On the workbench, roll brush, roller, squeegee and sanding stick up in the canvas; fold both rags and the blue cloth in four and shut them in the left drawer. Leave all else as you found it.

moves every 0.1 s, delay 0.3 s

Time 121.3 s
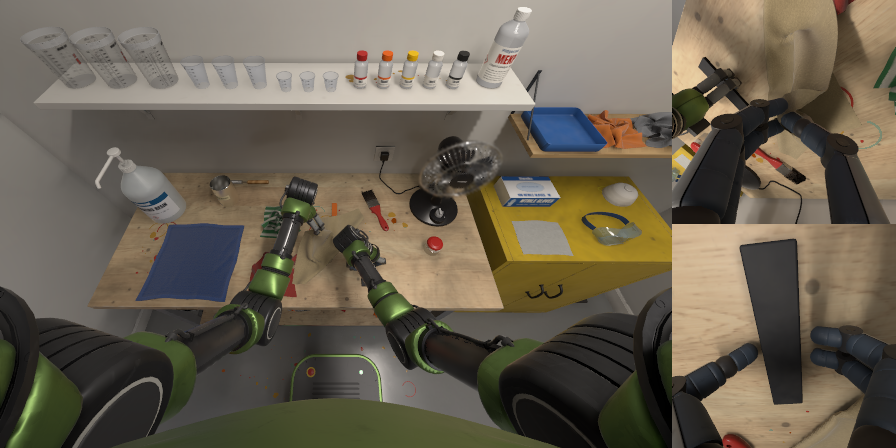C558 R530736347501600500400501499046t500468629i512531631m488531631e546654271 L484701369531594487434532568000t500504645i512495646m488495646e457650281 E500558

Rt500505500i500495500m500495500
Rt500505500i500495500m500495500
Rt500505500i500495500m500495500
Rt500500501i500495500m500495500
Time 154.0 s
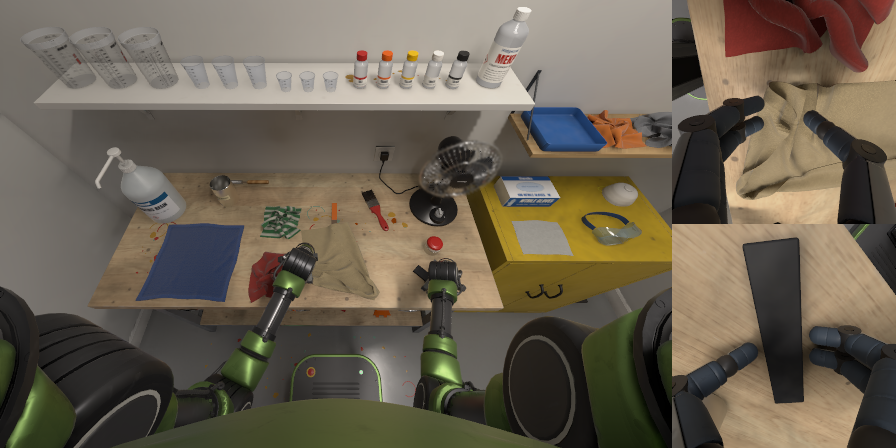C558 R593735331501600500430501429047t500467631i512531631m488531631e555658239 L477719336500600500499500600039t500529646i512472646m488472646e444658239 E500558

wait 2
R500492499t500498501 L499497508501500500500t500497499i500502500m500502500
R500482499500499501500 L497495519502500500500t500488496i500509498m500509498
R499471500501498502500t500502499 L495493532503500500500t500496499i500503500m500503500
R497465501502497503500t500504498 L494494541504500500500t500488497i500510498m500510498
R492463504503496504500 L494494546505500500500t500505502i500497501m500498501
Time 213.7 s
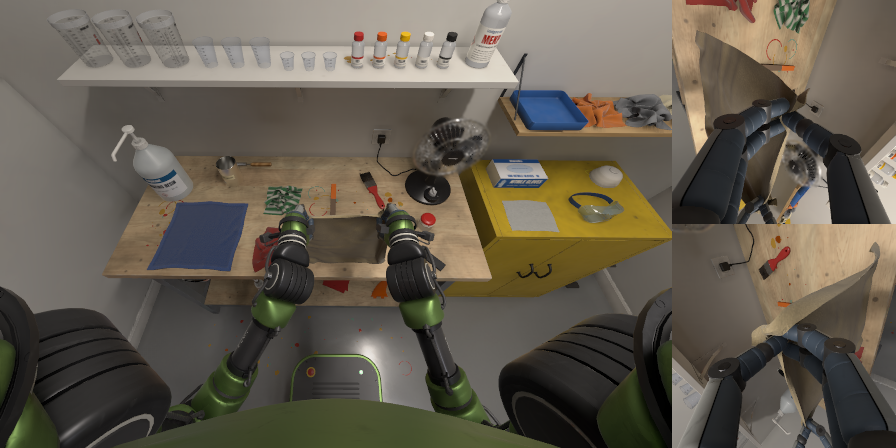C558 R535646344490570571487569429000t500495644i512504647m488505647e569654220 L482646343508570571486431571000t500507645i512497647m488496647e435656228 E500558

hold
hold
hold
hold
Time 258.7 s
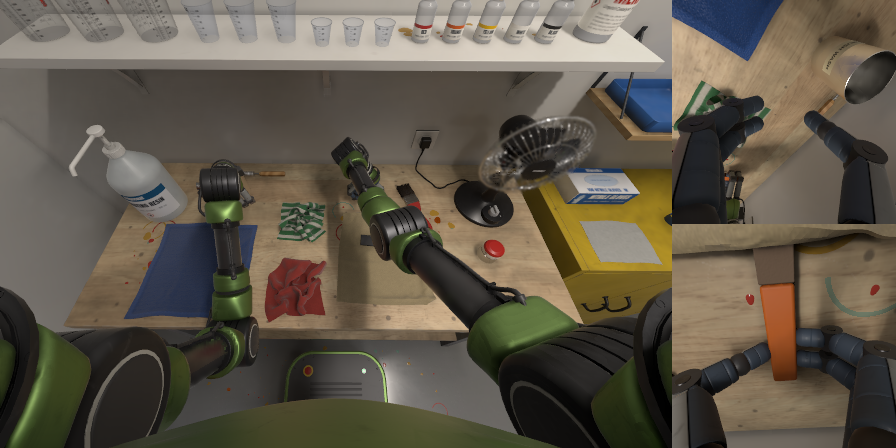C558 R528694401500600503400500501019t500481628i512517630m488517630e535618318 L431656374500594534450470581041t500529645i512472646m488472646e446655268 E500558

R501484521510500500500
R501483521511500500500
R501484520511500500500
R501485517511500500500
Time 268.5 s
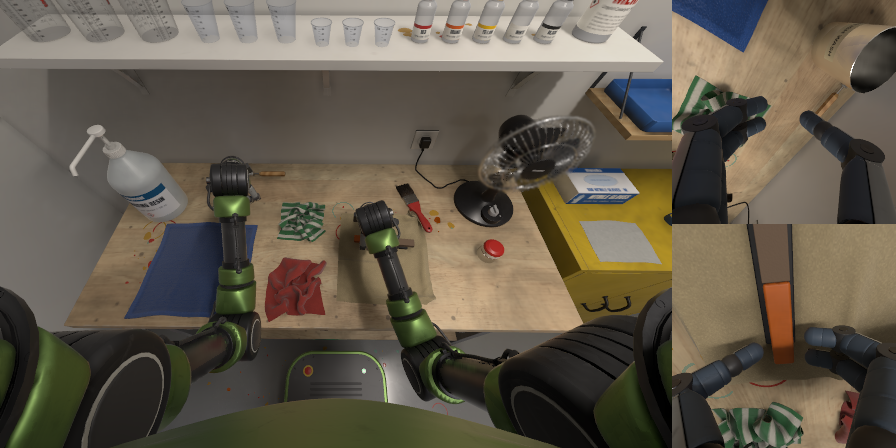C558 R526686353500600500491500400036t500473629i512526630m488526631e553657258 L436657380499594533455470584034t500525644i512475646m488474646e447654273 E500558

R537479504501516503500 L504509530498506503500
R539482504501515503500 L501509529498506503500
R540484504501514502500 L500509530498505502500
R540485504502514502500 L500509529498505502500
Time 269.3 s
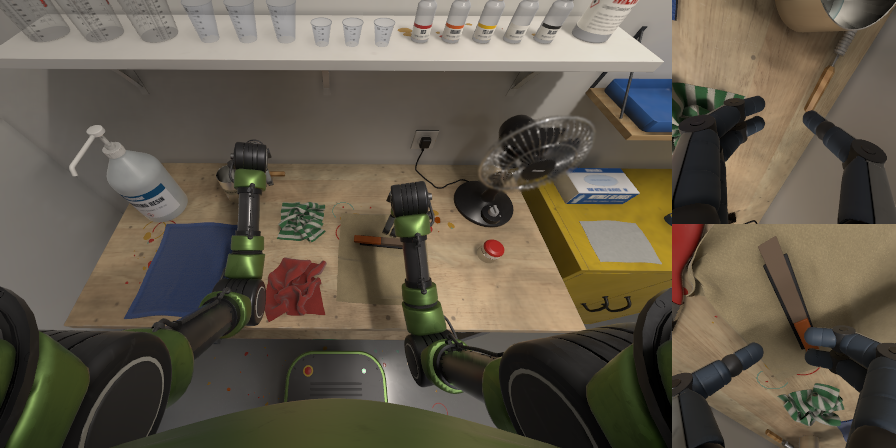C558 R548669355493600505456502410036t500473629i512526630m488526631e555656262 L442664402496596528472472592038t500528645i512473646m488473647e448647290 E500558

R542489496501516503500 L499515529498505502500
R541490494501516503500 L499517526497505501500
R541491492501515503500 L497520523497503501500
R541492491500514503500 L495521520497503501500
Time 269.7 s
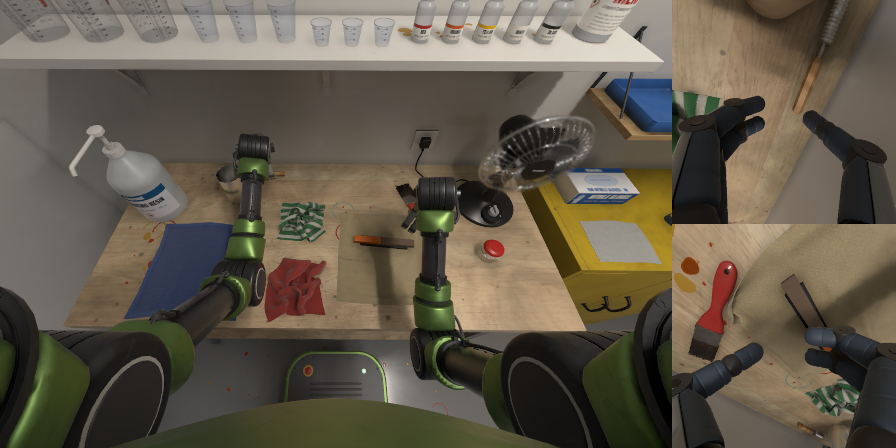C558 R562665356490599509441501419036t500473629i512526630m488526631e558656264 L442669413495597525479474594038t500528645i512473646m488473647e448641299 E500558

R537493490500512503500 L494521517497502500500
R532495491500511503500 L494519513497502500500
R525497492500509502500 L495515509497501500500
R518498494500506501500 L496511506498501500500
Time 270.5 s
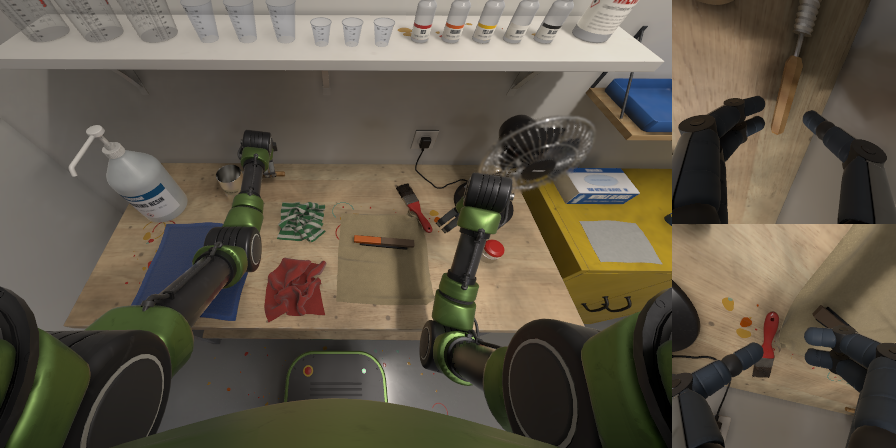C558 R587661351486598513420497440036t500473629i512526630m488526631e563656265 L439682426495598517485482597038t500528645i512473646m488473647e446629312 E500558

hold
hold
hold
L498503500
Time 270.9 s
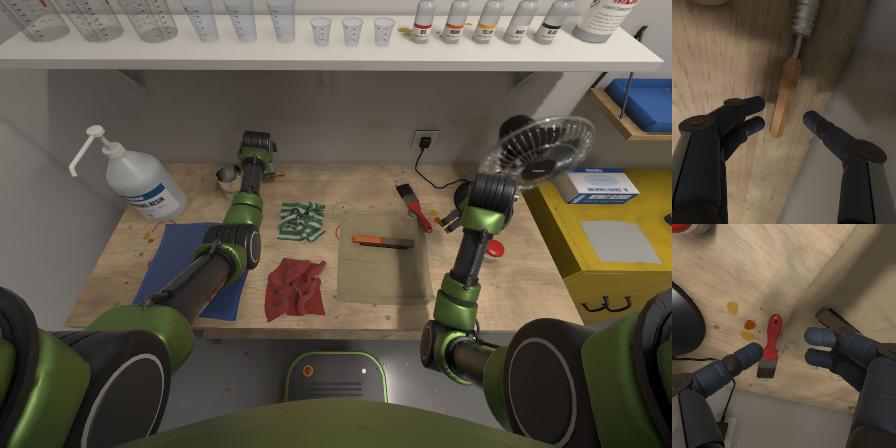C558 R588660351486598513419497442036t500473629i512526630m488526631e563656265 L439683427495598517486482597038t500528645i512473646m488473647e446628313 E500558

L497508501
L496511501499500500500
L496512501
L496512501499499499500
L496511501
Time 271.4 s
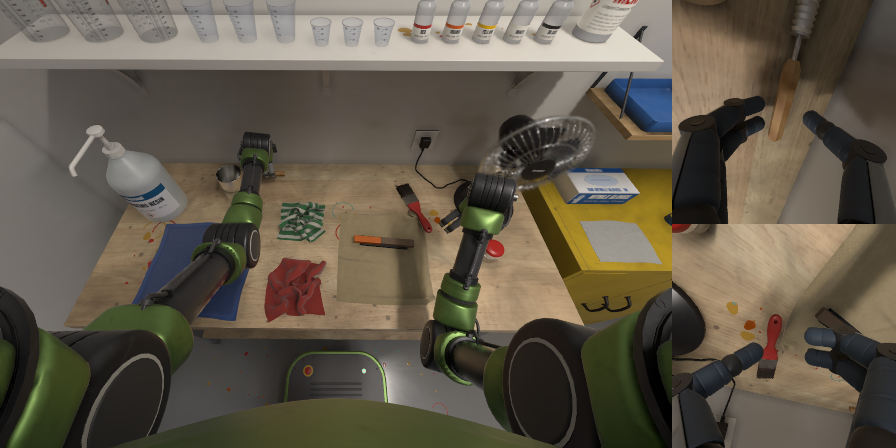C558 R588660351486598513419497442036t500473629i512526630m488526631e563656265 L438685427495598517486482597038t500528645i512473646m488473647e445628314 E500558

L497507501
L499504499
hold
R500499499
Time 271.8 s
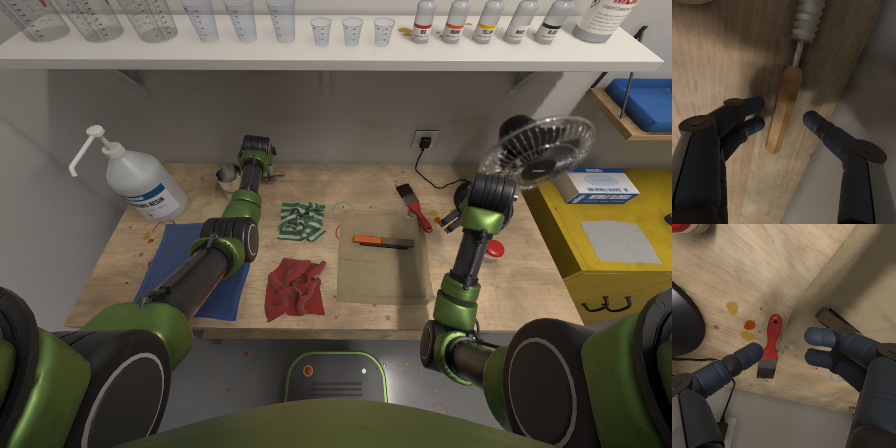C558 R588660351486598513419497442036t500473629i512526630m488526631e563656265 L437690428496599516485484597038t500528645i512473646m488473647e445625316 E500558

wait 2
L500500499
hold
L499500499
hold
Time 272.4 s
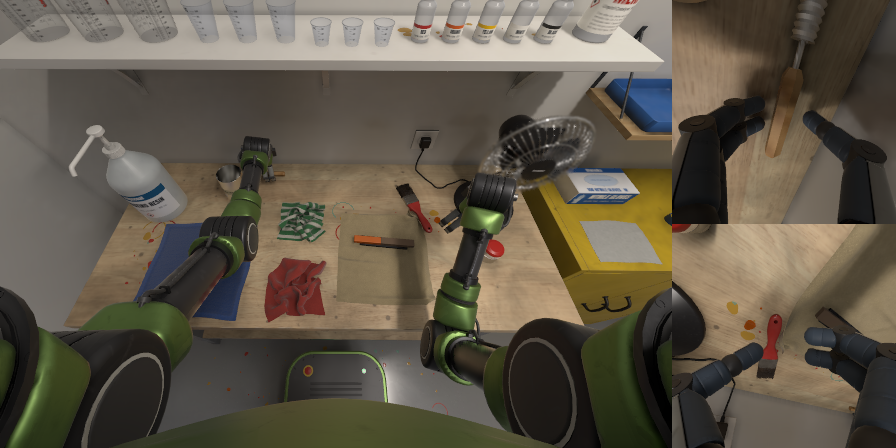C558 R588660351486598513419497442036t500473629i512526630m488526631e563656265 L437690428496599516485484597038t500528645i512473646m488473647e445625316 E500558

hold
hold
L500500499m500500499
L500501499
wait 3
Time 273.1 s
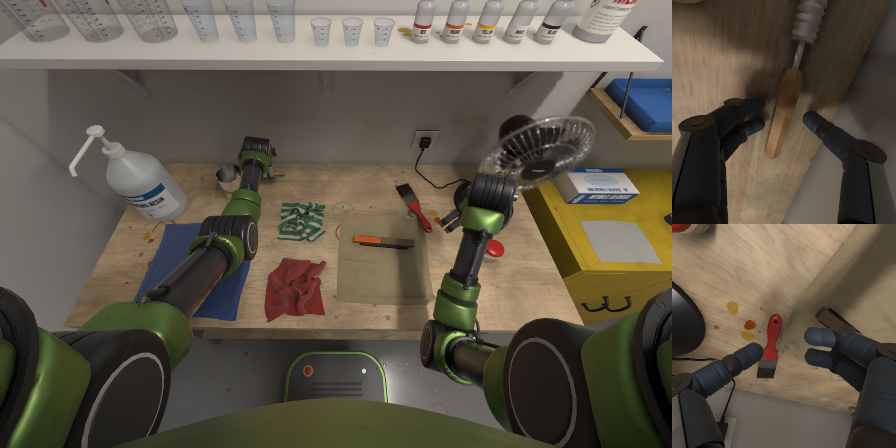C558 R588660351486598513419497442036t500473629i512526630m488526631e563656266 L436691428496599516485484597038t500528645i512473646m488473647e445624317 E500558

Lt500496500i500504500m500504500
L500501498
Lt500495500i500504500
Lt500496500i500504500m500503501
Lt500496500i500504500m500503501
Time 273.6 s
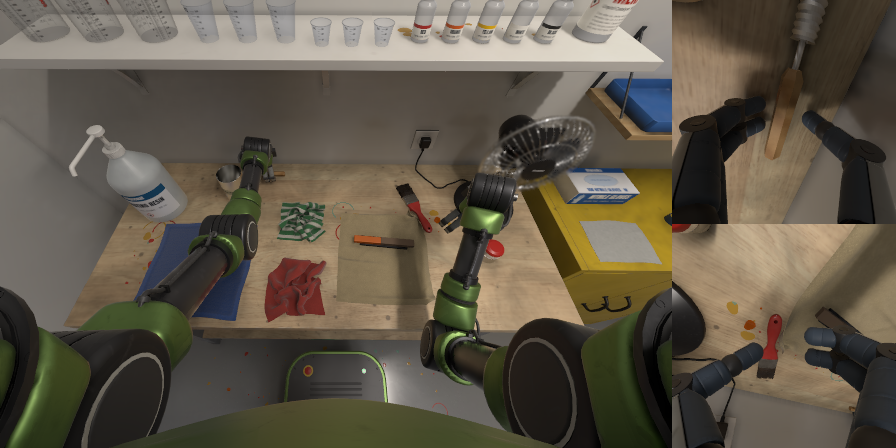C558 R588660351486598513419497442036t500473629i512526630m488526631e563656266 L437691428496599516485484597034t500526645i512475646m488475646e445624317 E500558

Lt500496501i500504501m500503501
Lt500496500i500504500m500504500
Lt500495500i500504500m500504500
Lt500494500i500505500m500504500
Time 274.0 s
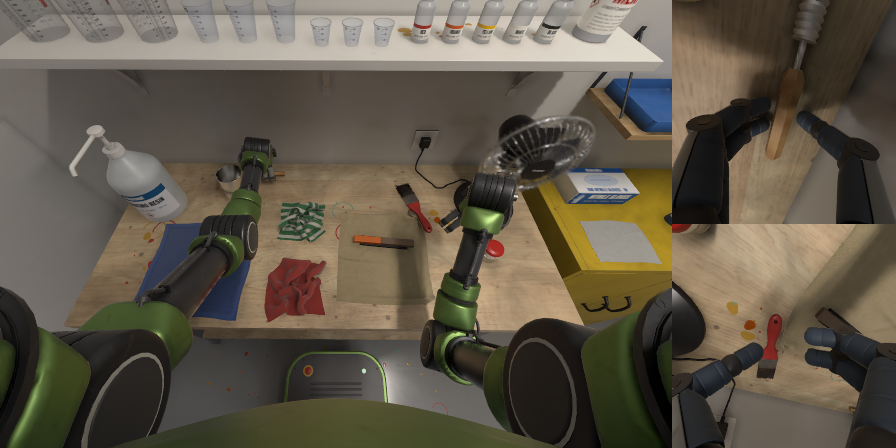C558 R588660351486598513419497442036t500473629i512526630m488526631e563656266 L437691428496599516485484597025t500521645i512479646m488479646e445624317 E500558

Lt500499500i500505500m500499500
Lt500501499i500502500
Lt500491496i500504498m500505498
Lt500483493i500509496m500511497
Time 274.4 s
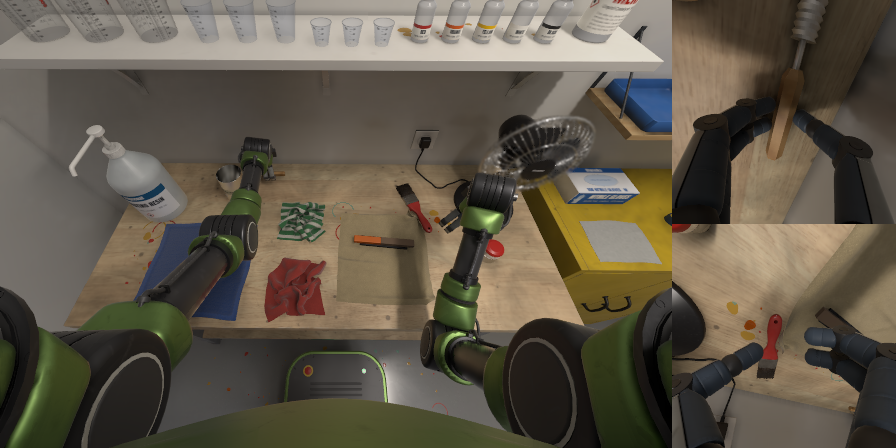C558 R588660351486598513419497442036t500473629i512526630m488526631e563656266 L437691428496599516485484597018t500517646i512484647m488481647e445624317 E500558

Lt500479491i500514494m500515495
hold
Lt500482492i500515494m500515495
hold
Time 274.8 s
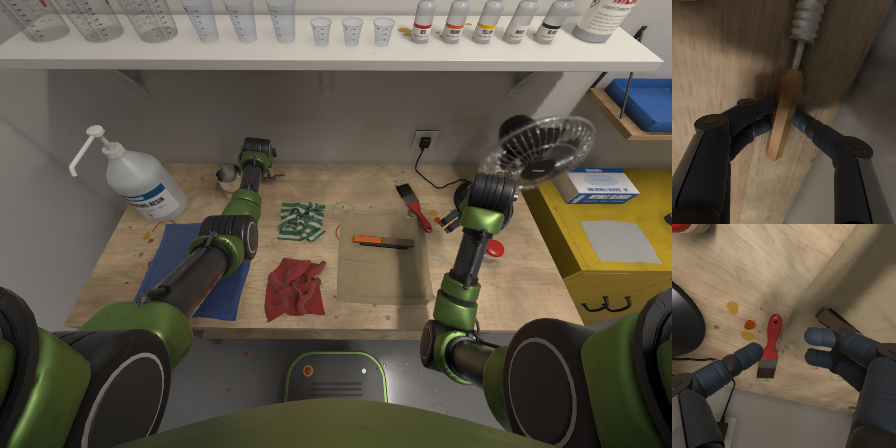C558 R588660351486598513419497442036t500473629i512526630m488526631e563656266 L437691428496599516485484597016t500515645i512484646m488481646e445624317 E500558

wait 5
R501499498 L505495499
R502499497 L512490499
R504500495 L524488499
R506500493 L533489499
R507500492 L540491498
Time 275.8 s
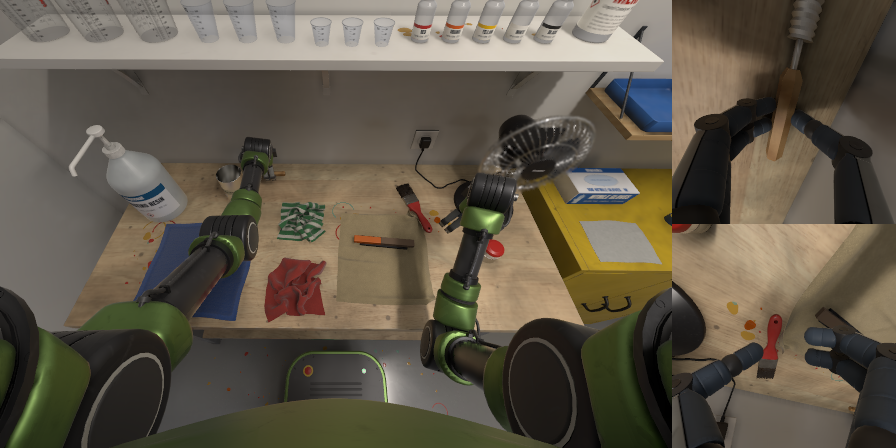C558 R588660351486598513419497442036t500473629i512526630m488526631e563656266 L438691428496599516485484597015t500515644i512484646m488481646e445624316 E500558

R506499492 L542493498
R506499493 L542494498t500483493i500516493
R506499493 L542495497501500500500
R506499493 L541495496
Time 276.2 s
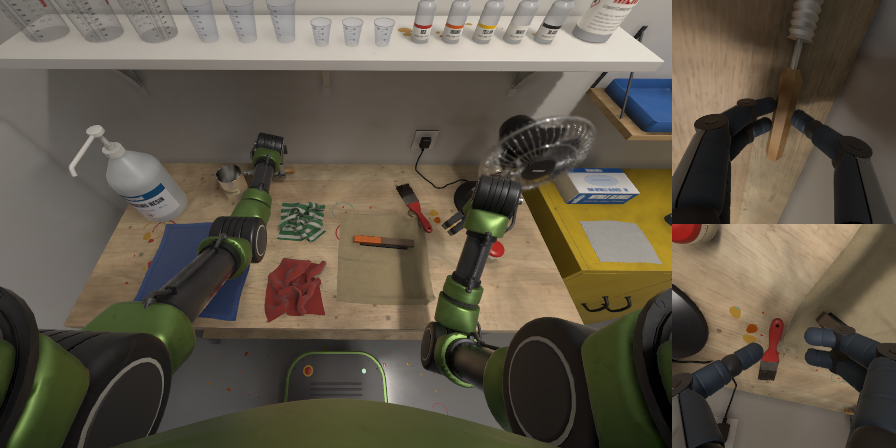C558 R590660349486598513419496442036t500473629i512526630m488526631e563656264 L449687428495599516485484597015t500515644i512484646m488481646e449625316 E500558

R505499493500501500500 L542495495502500500500
R505499493 L541495493
R506499493 L541496492502500500500
R506499493499500500500 L540496490
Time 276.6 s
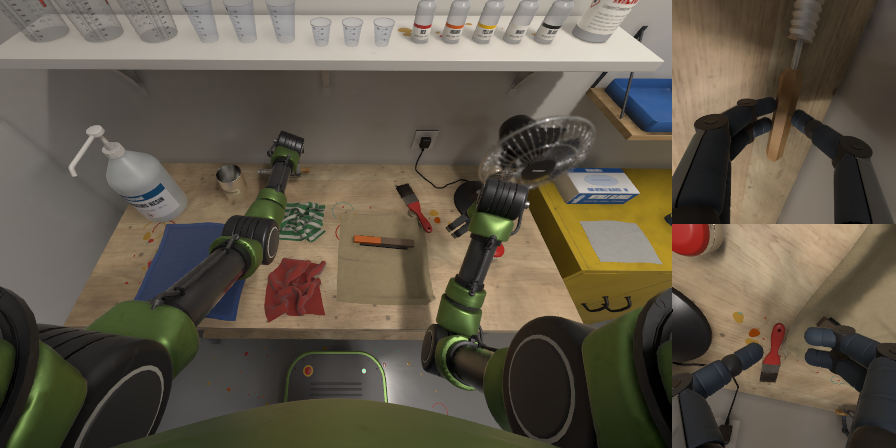C558 R592660347486598513419497442036t500473629i512526630m488526631e564656263 L464686428495598517485483597015t500515645i512484646m488482646e456625316 E500558

R505499493 L541496489502500500500
R505499493 L541496488
R505500492 L540497488
R506500492500501500500 L539496487501500500500
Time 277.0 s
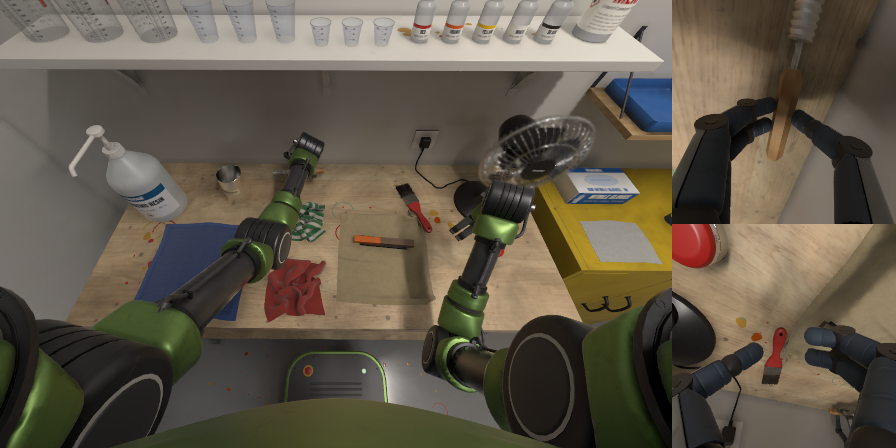C558 R594660345486598513418496442036t500473629i512526630m488526631e564656262 L476685426495598519485481597015t500515645i512484646m488482646e463625314 E500558

R506499492 L539496486502500500500
R506499492 L539496485
R505499492 L538496484502501500500
R506499492 L537495482502501500500
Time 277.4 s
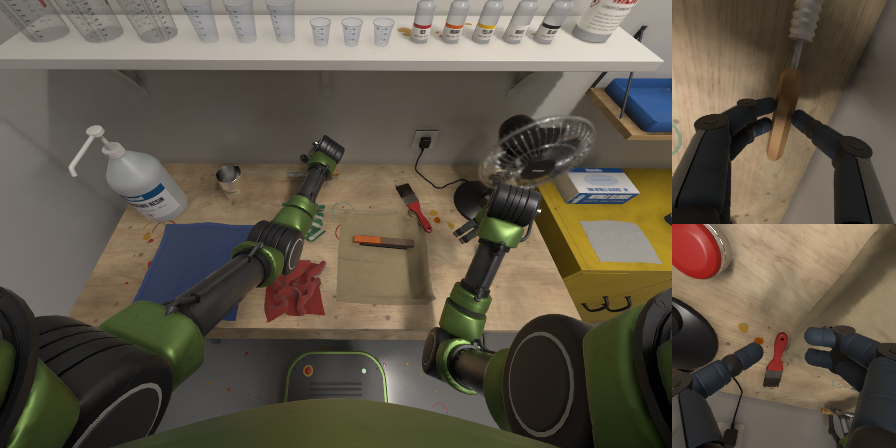C558 R596660343486598513418496443036t500473629i512526630m488526631e564656261 L491684422495598520485479597015t500515645i512484646m488482646e469626312 E500558

R506499492499501500500 L536496480502501500500
R506499493 L535495478503501500500
R505499493 L534495475
R505499493 L531495472502501500500
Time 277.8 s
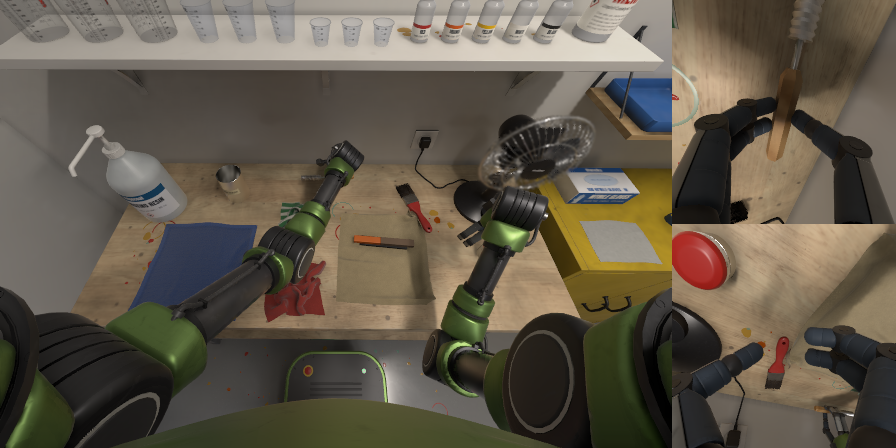C558 R599660340486598513418496443036t500473629i512526630m488526631e564657260 L506683416495597523485477596015t500515645i512484646m488482646e475627308 E500558

R505499492 L530494471502502499500
R505499493 L528495469502502500500
R505499493 L527495468502501500500
R505499493 L526496466502501500500
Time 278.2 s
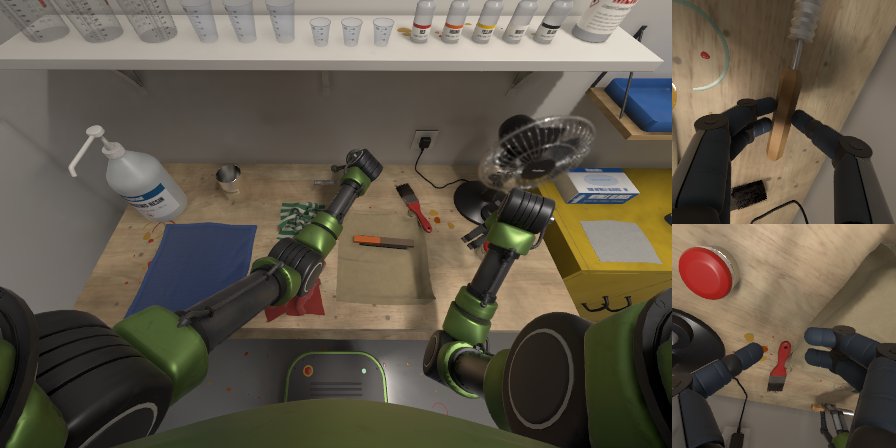C558 R601661338486598512417495444036t500473629i512526630m488526631e564657259 L518682408496597525486474596015t500515645i512484646m488482646e479630302 E500558

R505499493 L525496466502501500500
R505499493499501500500 L524497465502502500500
R505499493 L523497464502502500500
R505499493 L521498463502501500500
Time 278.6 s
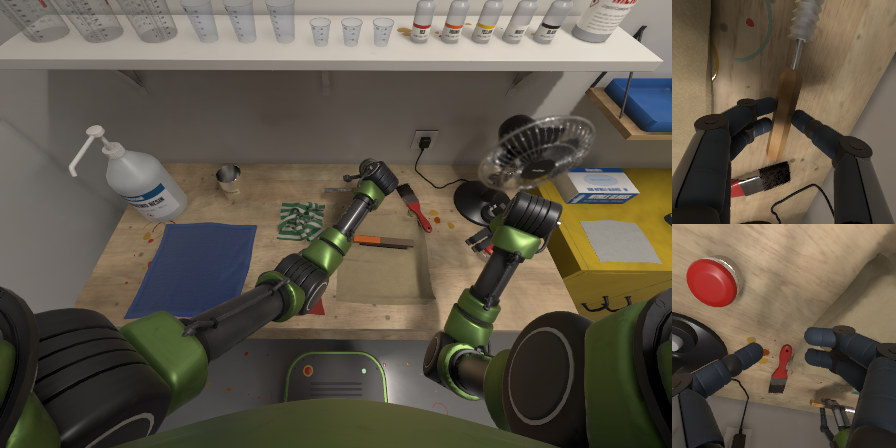C558 R603660336486598512417495444036t500473629i512526630m488526631e564657259 L528680397496596528488472595015t500515645i512484646m488482646e482635295 E500558

R505499492 L520498463502501499500
R505499492 L518499462502501499500
R505499493 L517499461502502500500
R505499493 L516500460502502500500
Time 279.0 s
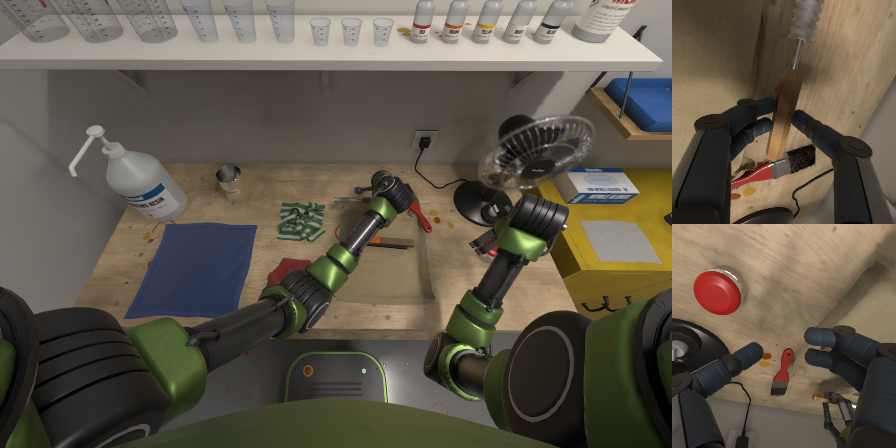C558 R605660334486598511417494444036t500473629i512526630m488526631e565657258 L536680386497595530490469595015t500515645i512484646m488482646e483640287 E500558

R504499493 L516500460502501500500
R504499493500501500500 L515501460502501500500
R505499494 L514501460502501500500
R505499494 L512501459503502500500t500484494i500516493m500515495
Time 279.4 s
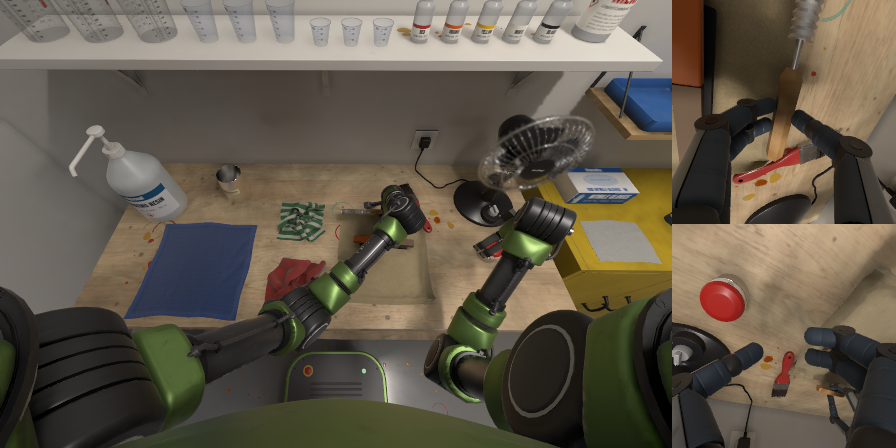C558 R607660332486598511417494444036t500473629i512526630m488526631e565657257 L543680371498594533492467594015t500515645i512484646m488482646e483644279 E500558

R505499493 L511502459
R505499492499500500500 L510502459503502500500
R506499492 L509503460
R506499493 L507508465502501500500
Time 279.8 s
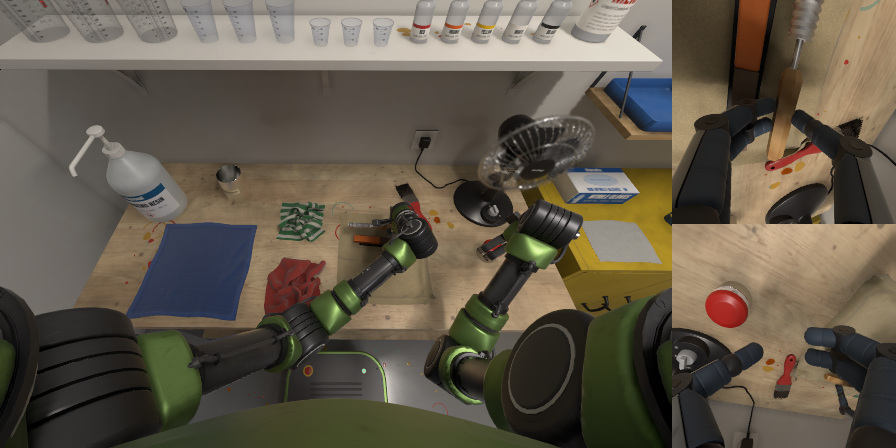C558 R609660330486598511417494445036t500473629i512526630m488526631e565657257 L548680358499593536493464593015t500515645i512485646m488482646e482647271 E500558

R505499494 L505513473
R503499495 L502515482
R502499496 L501514489
L500508494
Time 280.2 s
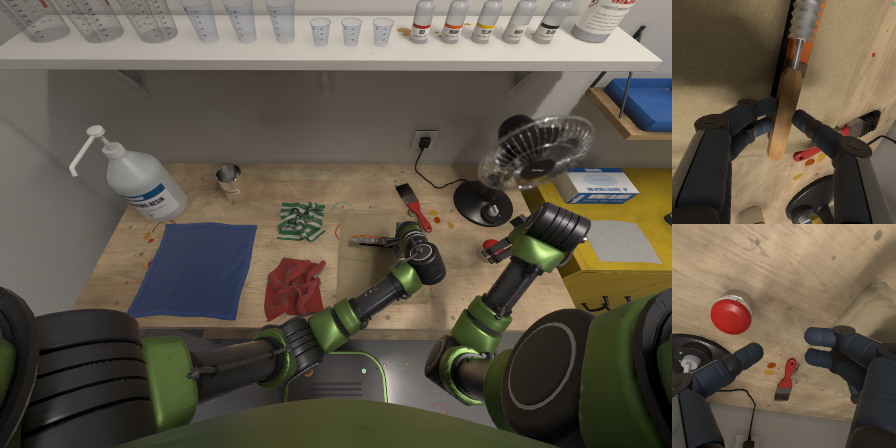C558 R612661328486598510417493445036t500473629i512526630m488526631e565657257 L552682345499592539494461592015t500516645i512485646m488482646e479650264 E500558

L499504497
hold
R499499499500501500500
hold
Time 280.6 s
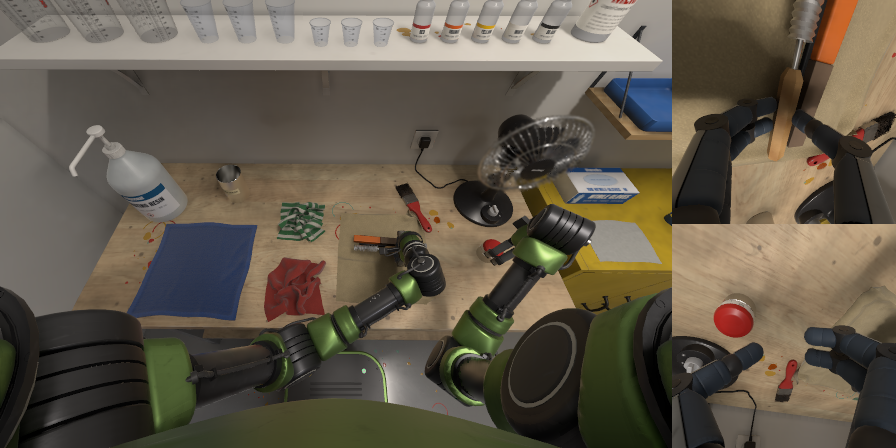C558 R613661327486598510417494445036t500473629i512526630m488526631e565657256 L553687341499592539494461592015t500516645i512485646m488482646e478651262 E500558

hold
hold
hold
R498498499
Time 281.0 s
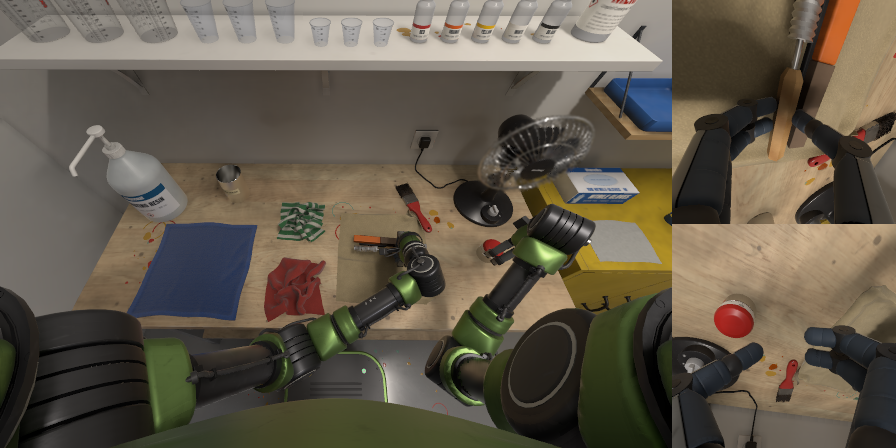C558 R613661327486598510416493446036t500473629i512526630m488526631e565657256 L552687341499592539494461592015t500516645i512485646m488482646e478651262 E500558

R497498499 L499498500
hold
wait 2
L498501499501501500500
L498504500
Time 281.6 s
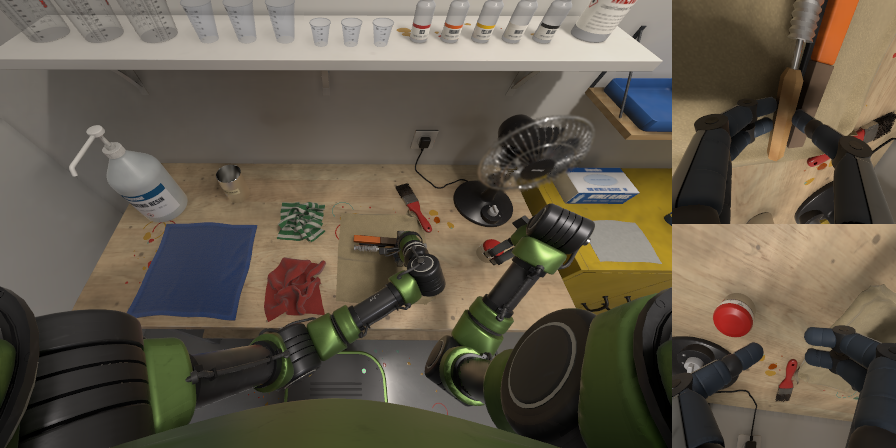C558 R612660327486598510416493446036t500473629i512526630m488526631e565657256 L552687341499592539494461592015t500516645i512485646m488482646e478651262 E500558

L498506500500502500500
L498506500500502500500
L498506500500502500500
L499505500500502500500
L499503500
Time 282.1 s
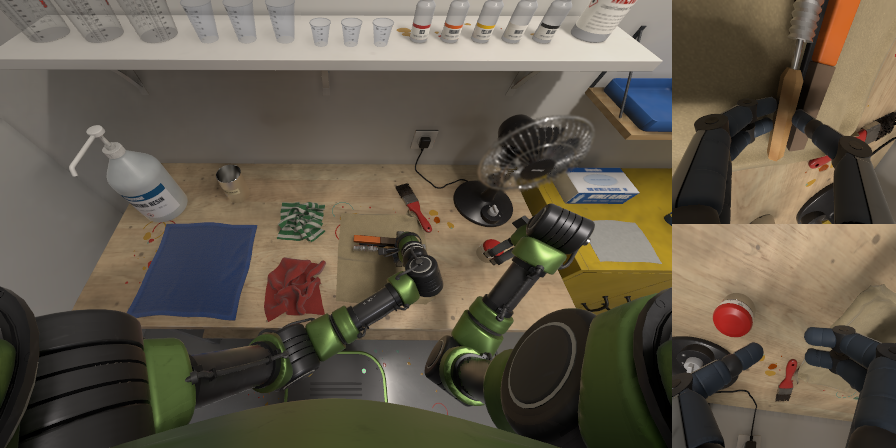C558 R612660327486598510416493446036t500473629i512526630m488526631e565657256 L552688342500592539496461592015t500516645i512485646m488482646e478651262 E500558

L499501500
hold
Lt500481491i500513495m500513495
hold
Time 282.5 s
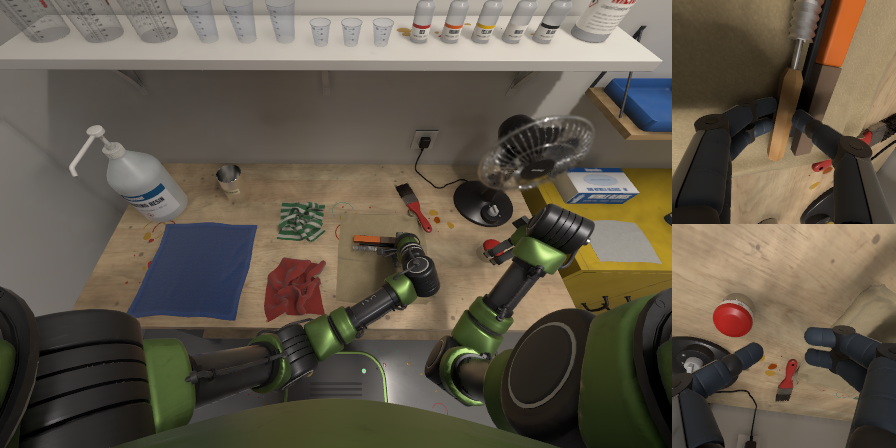C558 R612660327486598510416493446036t500473629i512526630m488526631e565657256 L552690342500592539498461592015t500516645i512485646m488482646e477652262 E500558

Lm500513496
L499499498t500488494i500509496m500509497
L499498497t500500499i500500499m500502500
Lt500508501i500494501m500496501
L499497497t500509501i500493500m500495500
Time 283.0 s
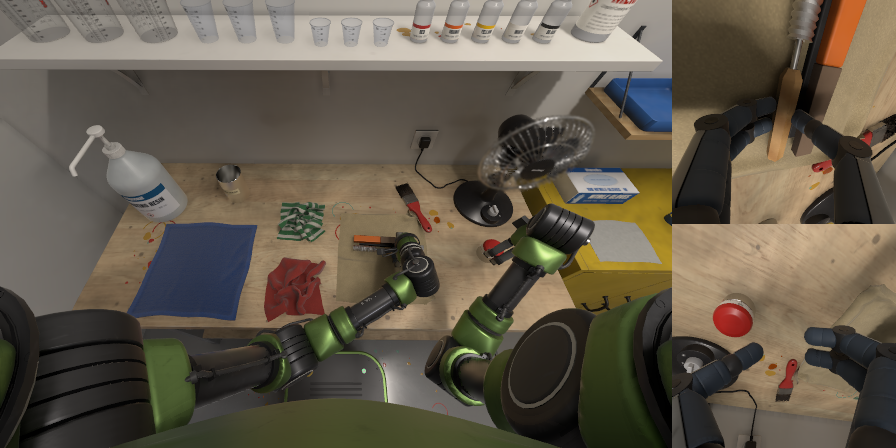C558 R612660327486598510416493446036t500473629i512526630m488526631e565657256 L552690342501592539498461592015t500515645i512484646m488482646e477652262 E500558

Lt500508501
Lt500504500i500497500m500498500
Lt500501500
hold
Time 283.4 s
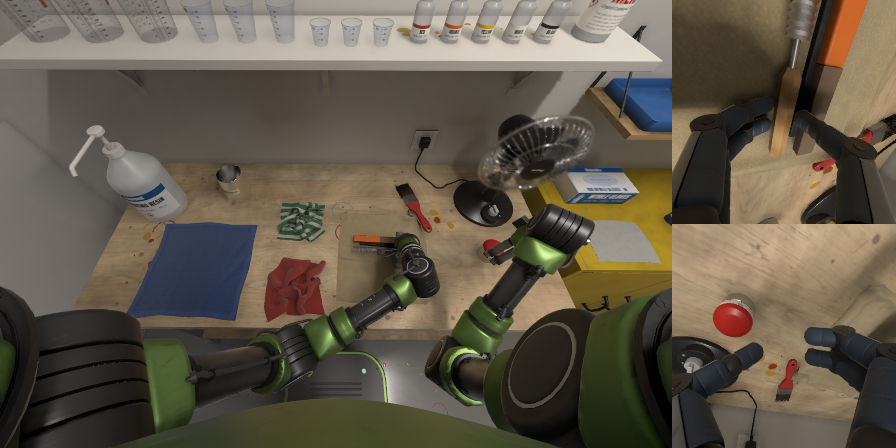C558 R612660327486598510416493446036t500473629i512526630m488526631e565657256 L552690342501592539498461592025t500521645i512480647m488479647e477652261 E500558

hold
L499490496
L498479494
L493466494498499499500
L485460497496498498500
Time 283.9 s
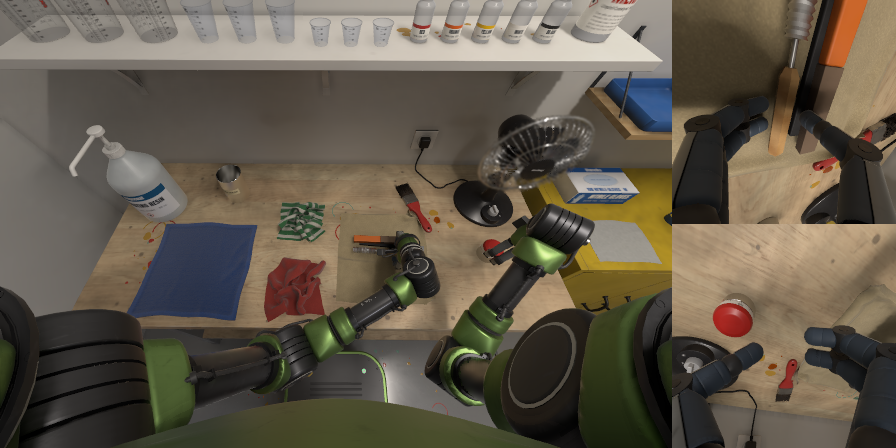C558 R612660327486598510416493446036t500473629i512526630m488526631e565657256 L552690341500592539498461592031t500525645i512477646m488477646e476652261 E500558

L472463501495498498500
L460471505494498498500
L451478507494498498500
L448482508494498498500
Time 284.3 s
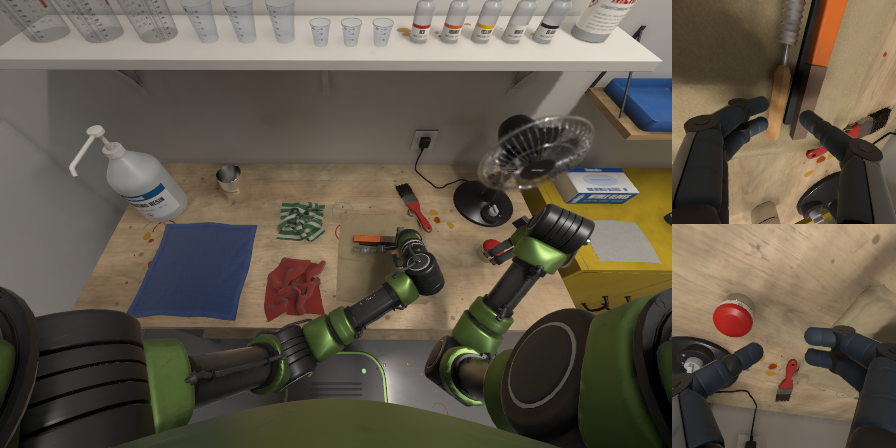C558 R612660327486598510416493446036t500473629i512526630m488526631e565657257 L550680340501593537496463593031t500524645i512477646m488477646e476652261 E500558

L447485507494497499500
L447486508495497499500
L447487508495496499500
L447487509496495498500
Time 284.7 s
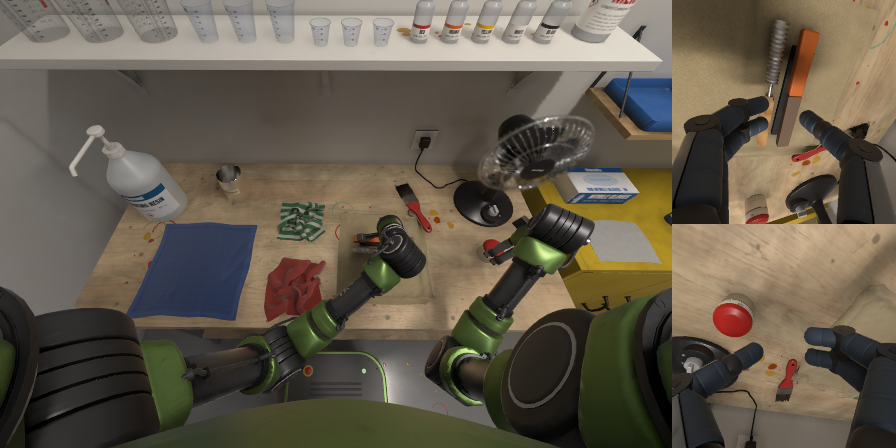C558 R612660327486598510416493446036t500473629i512526630m488526631e565657256 L535671342503595531493470595031t500524645i512477646m488477646e469654261 E500558

L447487509497495498500
L447488509497495499500
L447489510497495499500
L447490510497494499500
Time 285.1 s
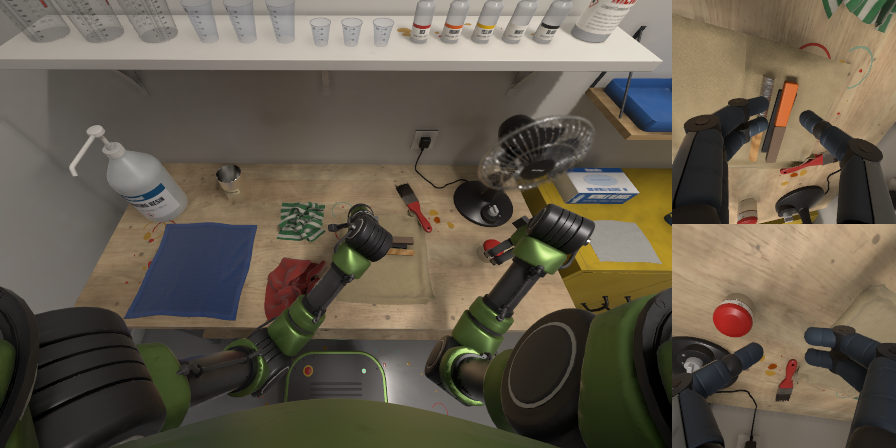C558 R612660327486598510416493446036t500473629i512526630m488526631e565657256 L517667345504597525489476596031t500524645i512477646m488477646e462656260 E500558

L447491510498494499500
L448492510498495499500
L452494510498495499500
L458496508498496499500
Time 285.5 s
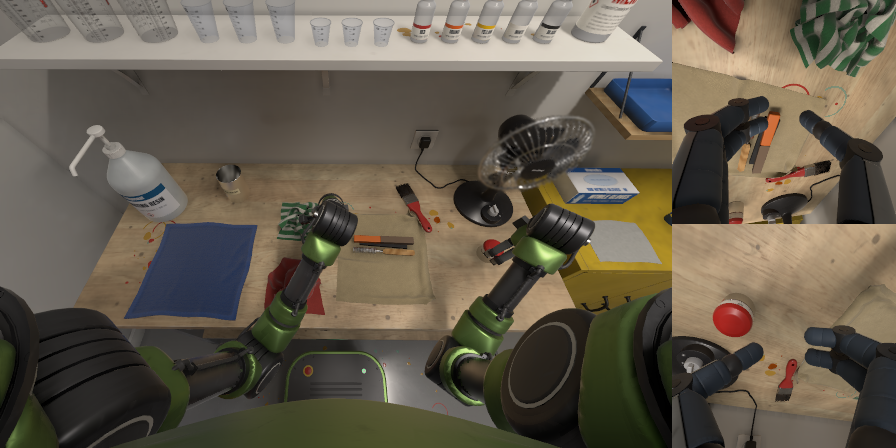C558 R613660327486598510416493446036t500473629i512526630m488526631e566657257 L498663349504598521482480596031t500524645i512477646m488477646e457657259 E500558

L467498506498497499500
L475498504499498499500
L485499502499498500500
L493499501
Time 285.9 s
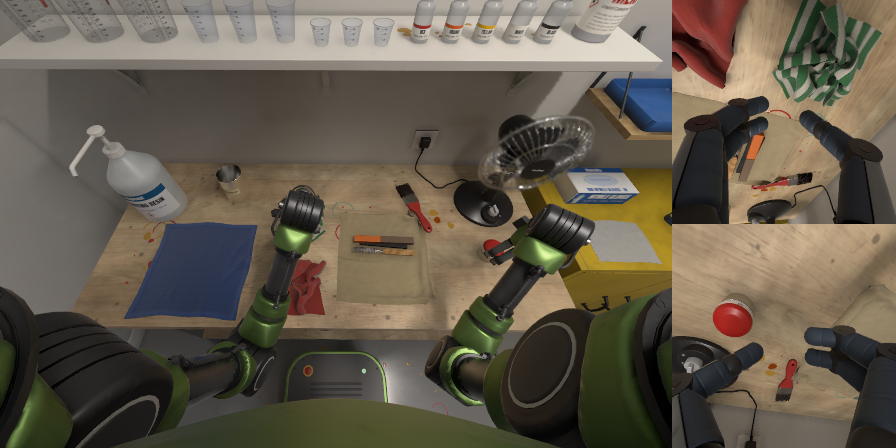C558 R613660327486598510416493446036t500473629i512526630m488526631e566657256 L482661352505598519476483596031t500524645i512477646m488477646e453657260 E500558

hold
hold
hold
R490500503500501499500t500496500i500505500m500504499
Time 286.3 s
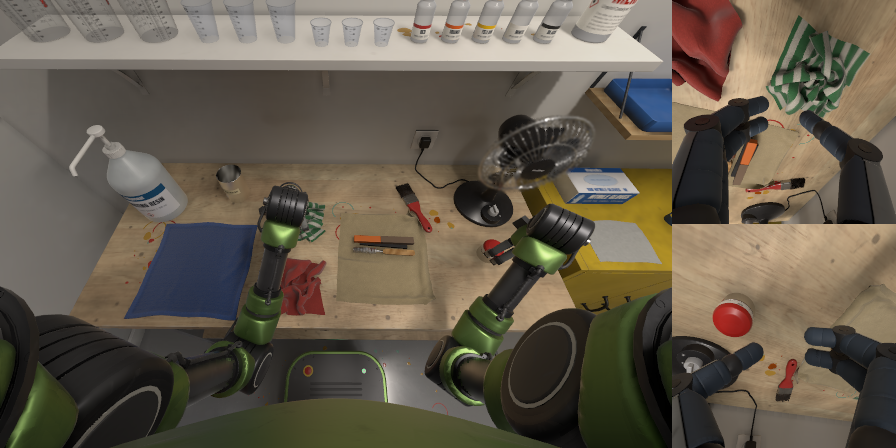C558 R613660327486598510416493446036t500473629i512526630m488526631e566657256 L475661354505598517474485595031t500524645i512477646m488477646e452657260 E500558

R479501508499502499500t500487510i500513510m500513509
R465502515499504498500t500487514i500513514m500513513
R457502520499505498500
R453504525498506498500t500494506i500505506m500506506
